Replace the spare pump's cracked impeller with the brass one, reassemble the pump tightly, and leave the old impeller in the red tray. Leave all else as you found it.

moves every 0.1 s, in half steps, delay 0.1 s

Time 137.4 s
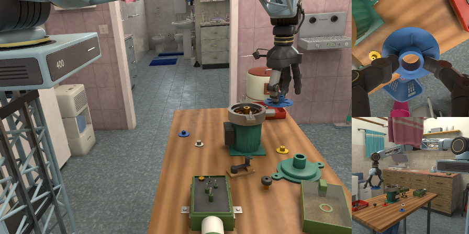C523 R583579477501600500561499579031t500473674i530599674m500527677r470594676e523477386

R430432455501422502500e466458426
R419448448501422502500i500497501e462468422
R411470445500424503500e461478423
R408492445500424503500e460488426
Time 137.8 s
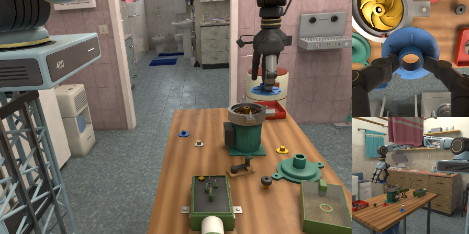C523 R565565466500600502500498600031t500473674i530595676m500527677r470594676e514466366

R419520451500426503500e466510432
R435540461500436503500e476526447
R462548477500462503500
R486542493500486503500
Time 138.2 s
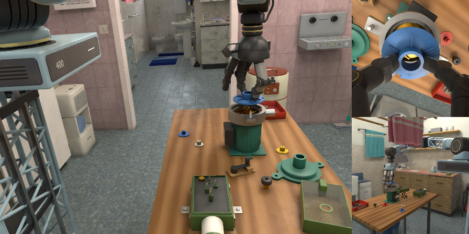C523 R552572457499600502457498590031t500473674i530594676m500527677r470594676e508470355

R500524500
Rt500535484i500498501m500447469r500498501
Rt500530487i500493503m500453475r500493503
Rt500525491i500491503m500460482r500491503
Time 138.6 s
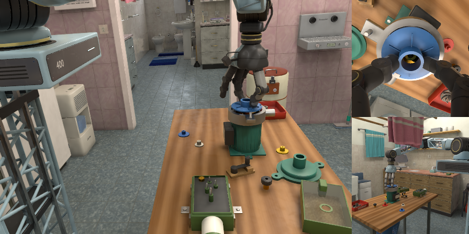C523 R552575457498600501456498590031t500472674i530594677m500527677r470594677e509471355

R500500500t500519494i500493502m500467487r500493502
R500502500498500504500t500517495i500501500m500470489r500501500
R500502500498500510500t500518494i500505499r500505499
R501506502497500508500i500506498r500506498
